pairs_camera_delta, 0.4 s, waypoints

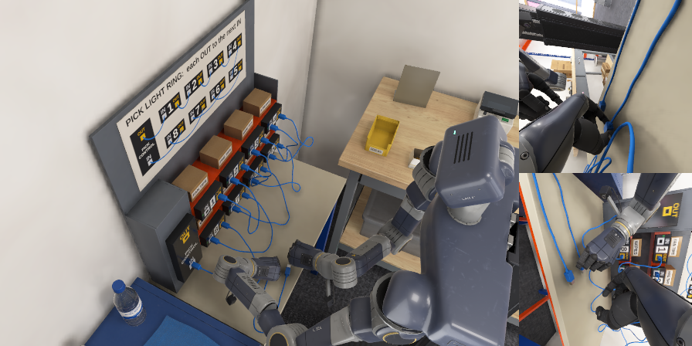R 136 265 1319, 7 -6 100, -99 -10 7, 10, tips 15 29 124, 15 65 124, 7 43 74, -10 40 66, -21 39 59. L 42 329 1391, 17 0 98, -96 -21 17, 1, tips 14 -36 122, 17 -60 124, 7 -44 66, -10 -41 59, -22 -41 53. Base. Camera 1280, 1 -65 -76

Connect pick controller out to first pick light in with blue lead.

R: position x=-2 y=+1 z=+0 rotation rx=+0.0 ry=+0.5 rz=+0.3 grip=+6 thumb thumb_x=-1 thumb_y=-4 thumb_z=+1 index index_x=-1 index_y=+3 index_z=+1 middle middle_x=+0 middle_y=+1 middle_z=+0 ring ring_x=+0 ring_y=-1 ring_z=+0 little little_x=+0 little_y=-1 little_z=+0 | L: position x=-8 y=-27 z=-33 rotation rx=-0.5 ry=-0.8 rz=+0.0 grip=-1 thumb thumb_x=+3 thumb_y=-13 thumb_z=-4 index index_x=+2 index_y=+14 index_z=-5 middle middle_x=+0 middle_y=-1 middle_z=-3 ring ring_x=+0 ring_y=-1 ring_z=-3 little little_x=+0 little_y=-2 little_z=-3 | base forward=+0 left=+0 turn_left=+0.0
